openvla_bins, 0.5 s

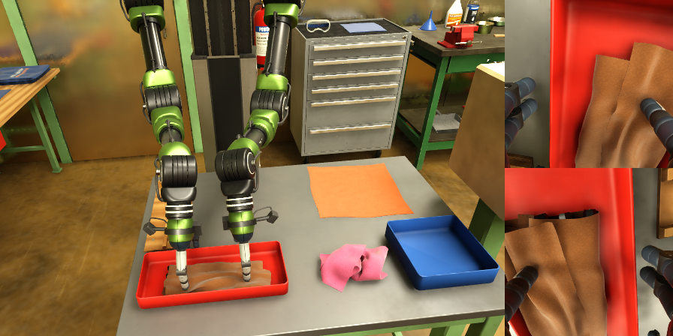R -154 228 899, 4 80 61, -1 -61 80, 103, tips 0 -61 145, 12 60 147, -12 60 147. L -21 213 914, 3 79 61, 13 60 -79, 104, tips 0 61 145, 12 -60 147, -12 -60 146. Base. Camera 1560, -4 -84 -54

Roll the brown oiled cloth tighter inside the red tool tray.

128 125 130 128 128 128 212 128 127 129 128 128 128 128 128 128 128 126 129 128 128 128 211 128 128 129 128 128 128 128 128 128 128 128 128
